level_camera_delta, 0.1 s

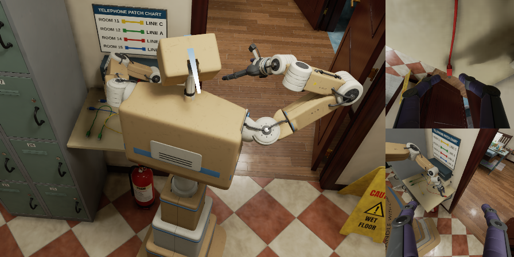R 214 796 1031, -45 60 66, 77 -12 63, 126, tips 0 -74 146, 0 74 147. L -36 1329 1327, 33 92 21, -55 0 84, 36, tips 0 26 146, 0 -26 146. Base. Camera 1383, 3 74 67, 100 -4 0

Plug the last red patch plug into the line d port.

R500500500500500500500 L500502500500500500501t500501500i500499500
